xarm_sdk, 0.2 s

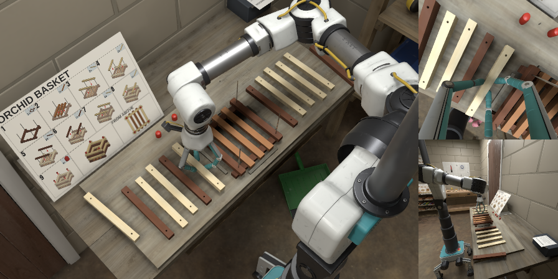R 425 -4 48, 0 0 -100, 0 -100 0, 26, tips 0 -16 199, 18 11 199, -17 11 199. Base. Camera -75 430 1264, 38 -36 -85, -70 -71 -1
arm.set_servo_cartesian([424.7, -4.3, 47.9, -179.8, 0.2, -0.2])
arm.set_gripper_position(125)
arm.move_thumb(0.0, -16.2, 198.5)
arm.move_index(17.6, 11.3, 199.3)
arm.move_middle(-17.5, 11.2, 199.3)
base.move(0.0, 0.0, 0.0)

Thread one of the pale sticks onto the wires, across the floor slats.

arm.set_servo_cartesian([424.4, -3.9, 103.8, -179.9, 0.2, -0.2])
arm.set_gripper_position(52)
arm.move_thumb(0.0, -1.2, 193.7)
arm.move_index(11.8, -1.6, 195.9)
arm.move_middle(-11.9, -1.8, 195.8)
